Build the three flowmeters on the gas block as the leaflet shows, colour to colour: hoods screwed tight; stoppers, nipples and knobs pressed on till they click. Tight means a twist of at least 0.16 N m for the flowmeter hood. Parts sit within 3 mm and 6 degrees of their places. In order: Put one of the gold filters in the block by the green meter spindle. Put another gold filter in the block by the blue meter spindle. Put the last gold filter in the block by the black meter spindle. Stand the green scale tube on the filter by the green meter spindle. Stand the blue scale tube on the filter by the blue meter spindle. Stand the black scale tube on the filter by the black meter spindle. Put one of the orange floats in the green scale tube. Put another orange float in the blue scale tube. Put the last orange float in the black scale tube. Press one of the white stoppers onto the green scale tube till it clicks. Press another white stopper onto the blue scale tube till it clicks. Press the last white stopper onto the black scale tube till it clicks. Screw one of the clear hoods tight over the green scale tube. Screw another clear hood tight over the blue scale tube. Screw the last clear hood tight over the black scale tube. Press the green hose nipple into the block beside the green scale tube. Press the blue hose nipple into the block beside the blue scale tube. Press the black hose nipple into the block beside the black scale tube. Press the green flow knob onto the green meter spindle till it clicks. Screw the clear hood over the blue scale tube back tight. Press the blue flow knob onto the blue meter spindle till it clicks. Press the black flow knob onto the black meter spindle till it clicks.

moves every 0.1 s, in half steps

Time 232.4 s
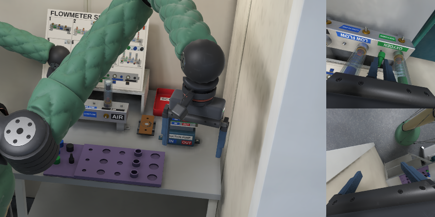C532 R526678491500600500404500529110e497630611 L422782711504592540400501509015e301690687

hold
hold
L498508504
L497498505
L497496505
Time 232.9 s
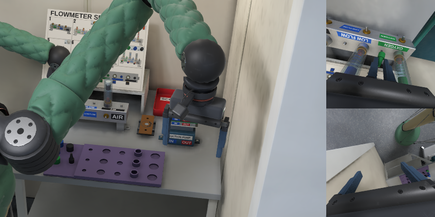C532 R526678491500600500404500529110e497630611 L423782711504591540400501509015e301690687

hold
hold
L496502498
L496512498
L496522498
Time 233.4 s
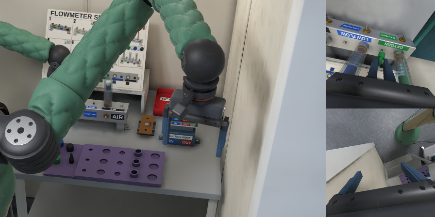C532 R526678491500600500404500529110e497629610 L422782712504592540400501508015e301689687

L496524498
hold
hold
L496522503
hold
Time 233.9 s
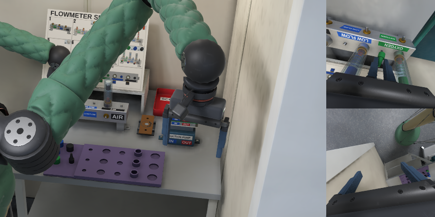C532 R526678491500600500404500529110e497630611 L423782711505591540400501509015e301690687

hold
hold
L497508505
L498496504
L498496504
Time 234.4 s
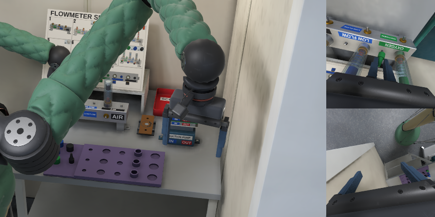C532 R526678491500600500404500529110e497630611 L423782711503591540400500508015e301690687

L497500501
L496510500
L496520500
L497522501
L497522501
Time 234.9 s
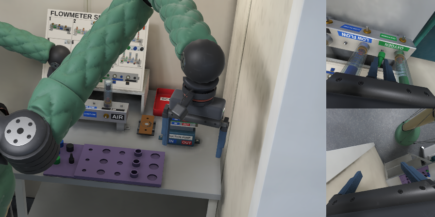C532 R526678491500600500404500529110e497629610 L423782711504592540400501508015e301690687

hold
hold
L496510500
L496498498
L496496498
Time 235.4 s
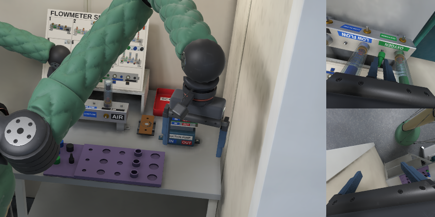C532 R526678491500600500404500529110e497630611 L423782711504592540400501508015e301690687

R496496495
hold
L496498498
L496510498
L498520499e512512502
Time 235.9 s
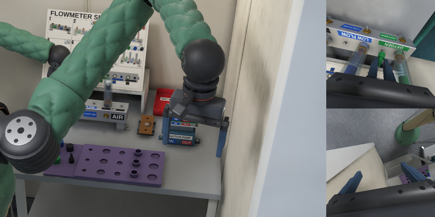C532 R526678491500600500404500529110e497629610 L423782711504592540400501508015e300690687

L496522498e512514502
L498522499
hold
hold
L496512498
